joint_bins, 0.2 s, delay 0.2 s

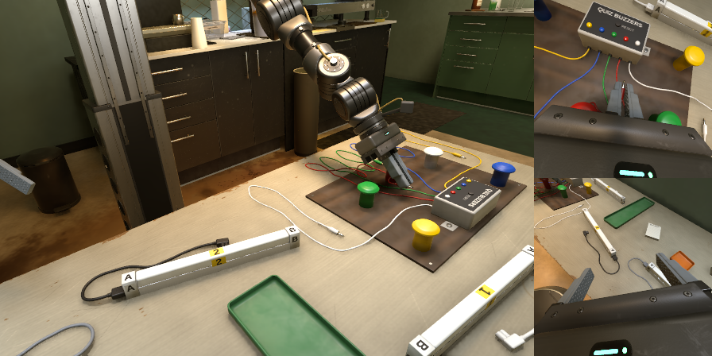R joints 42 68 -115 104 36 -6 -145, 424 -355 187, 71 47 -52, 68 -66 33, 110. L joints 30 11 -28 39 -2 -23 -147, 684 301 44, 68 4 -73, 7 -100 0, 7. Torso joints 945. Base. Camera 956 -296 407, -67 54 -50, 65 76 -4

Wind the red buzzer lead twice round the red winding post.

128 128 128 128 128 128 128 255 105 135 122 169 135 109 129 0 128 128 128 128
